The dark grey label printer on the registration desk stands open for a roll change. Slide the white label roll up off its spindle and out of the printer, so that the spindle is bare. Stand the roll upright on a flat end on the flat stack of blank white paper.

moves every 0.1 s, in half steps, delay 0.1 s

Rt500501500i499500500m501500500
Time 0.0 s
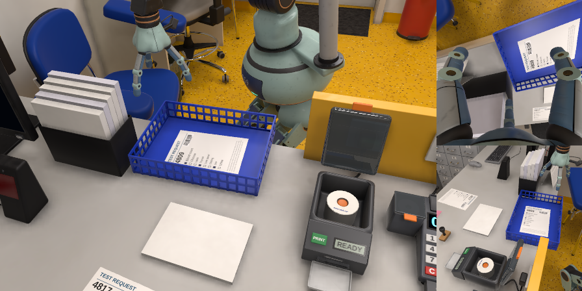C542 R451627464500600501543500410142t500418647i571541647m429541647e502518516

R506500498500506500500t500512500i490494500m510494500
R516502494500516498500
R534504483498526496500t500510499i491495499m509495499
R552506473498532496500t500507499i491495499m509495499
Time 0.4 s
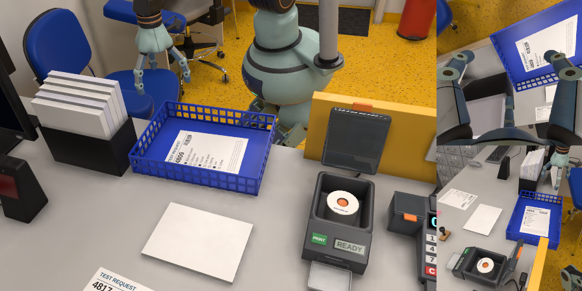C542 R455628463502600500532499405124t500430647i560535647m440535647e503517516

R563506463500534496500t500506500i490495500m510495500
R569508455500536494500t500506500i490494500m510494500
R569510449498538494500t500506500i489494500m511494500
R569510447498536494500t500507500i490494500m510494500
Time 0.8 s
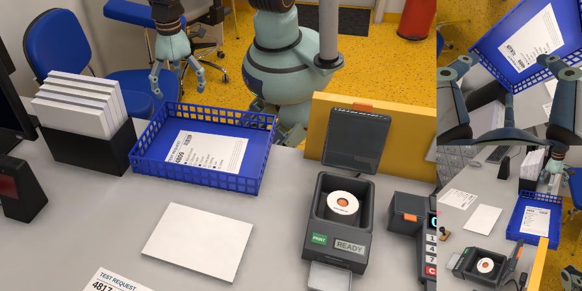C542 R469629453504600499505499400101t500438646i549528647m451528647e506517513

R567508443500536494500t500508500i490494500m510494500
R563508439500536494500t500508500i491495500m509495500
R561508437500536494500t500509500i496497500m504497500
R561508435500536494500t500509500i496498500m504498500
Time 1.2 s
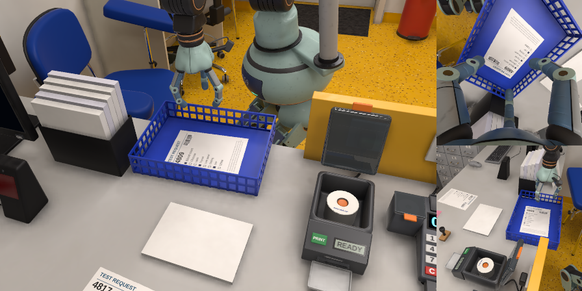C542 R484631440507600498478500402078t500448646i538522647m462522647e507519507

R559508433500536492500t500510500
R557510431500538492500t500504500i492495499m508495499
R555510431500538494500t500513498i480488495m520488495
R555508431500536494500t500505499i495497499m505497499
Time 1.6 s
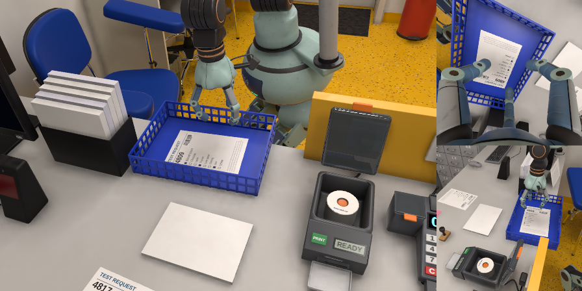C542 R496633425511599496452502413058t500458646i530517645m470517645e509523497

R555508431502536492500t500500501i506504501m494504501
R555508433502536492500t500496501
R555510433502536494500t500497501
R559510433502536494500
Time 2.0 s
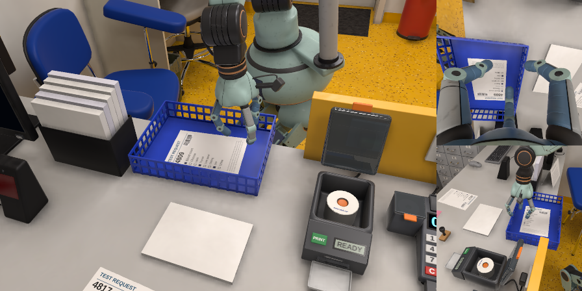C542 R508635410514599495430507429066t500459647i535520646m465520646e512529487

R559510435502536492500
R559510437502536492500i501500500m499500500
R563512439502536492500
R567512443504536492500
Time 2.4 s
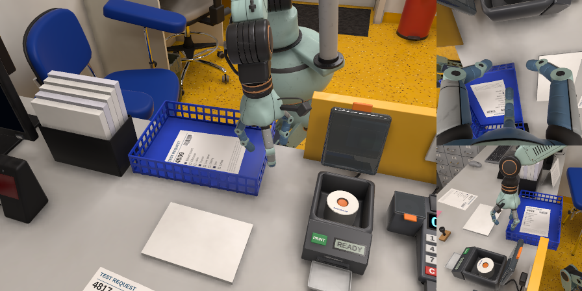C542 R522638396517598494414512451067t500458647i536521646m464521646e516536477

R569514447504536492500
R571514451504536494500
R575514459504534494500
R579516465504536492500
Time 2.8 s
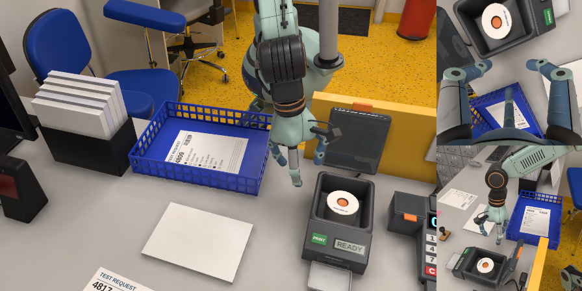C542 R537641385520598493404518476068t500458647i536521646m464521646e523543469

R573516471504536490500
R568514477504536492500
R558514481506534492500
R546516485506534492500
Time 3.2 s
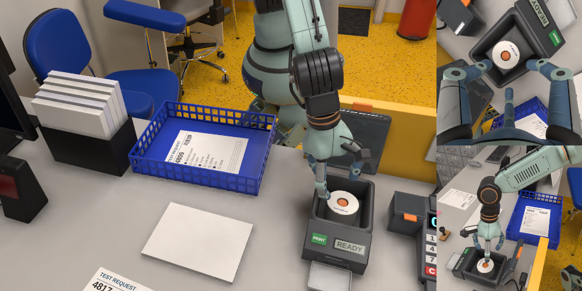C542 R552644379523597491403524504068t500458647i536521646m464521646e529548464

R532516487506534492500
R520514492508534490500
R510512498506528492500
R502506500502518496500
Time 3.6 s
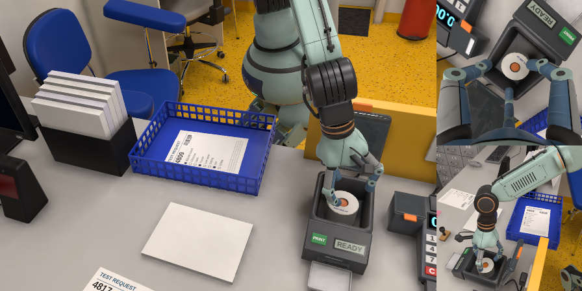C542 R557647377527596490408529528068t500458647i536521646m464521646e531551462

R502502500502508498500
R500504500
R500504500500500500500
hold
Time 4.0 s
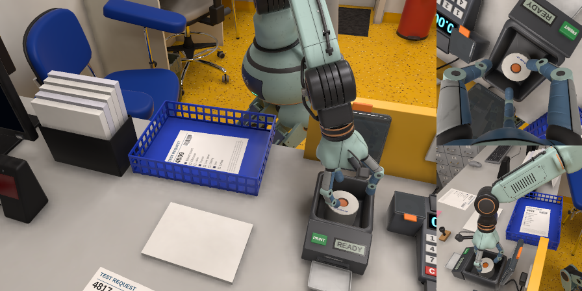C542 R558648377527596489410529532068t500458647i536521646m464521646e531551462

hold
hold
R496510496
R492522496500502500500
R494528496
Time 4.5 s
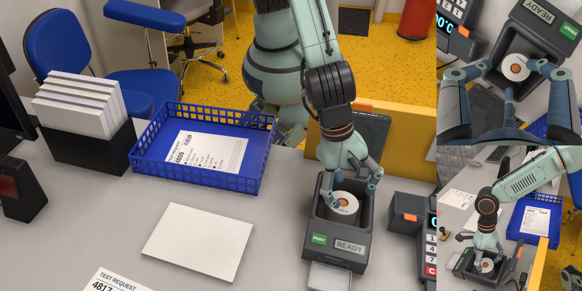C542 R557649377527596489410529532068t500458647i536521646m464521646e531552461

R498530500
R500528500
R500526500
R500522500
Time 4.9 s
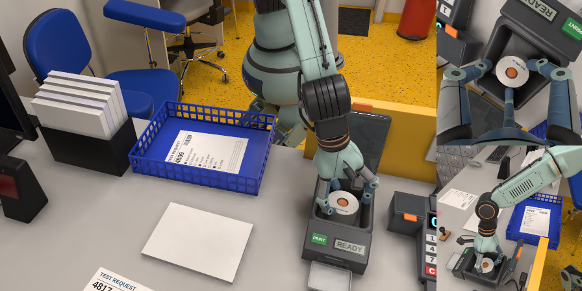C542 R557655377527596489410529533068t500458647i536521646m464521646e531555460

R500520500
R498516500
R498514500
R500512500
